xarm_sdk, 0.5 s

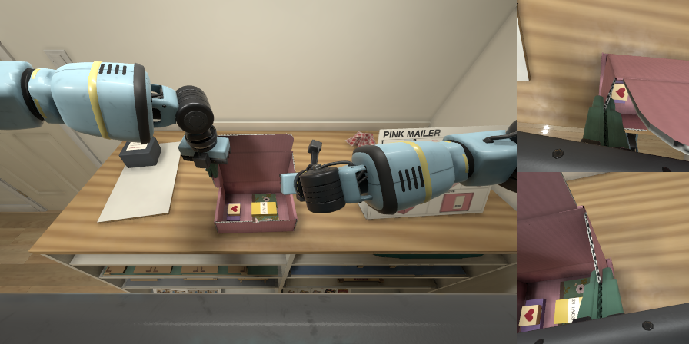R 479 -104 166, 74 6 -67, 9 -100 1, 2. L 479 130 189, 13 1 -99, -11 -99 -2, 2. Base. Head 0 46. Camera 114 0 569, 70 0 -72, 0 -100 0
right.set_servo_cartesian([478.9, -104.2, 166.1, 178.9, -47.9, 6.2])
right.set_gripper_position(16)
left.set_servo_cartesian([478.8, 129.8, 189.2, -178.8, -7.6, -6.4])
left.set_gripper_position(14)
base.move(0.0, 0.0, 0.0)
head.move(0.1, 45.9)

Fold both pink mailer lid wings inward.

right.set_servo_cartesian([456.2, -92.3, 143.2, 182.3, -63.8, -6.2])
right.set_gripper_position(0)
left.set_servo_cartesian([451.4, 120.5, 165.3, -181.5, -24.2, 4.0])
left.set_gripper_position(1)
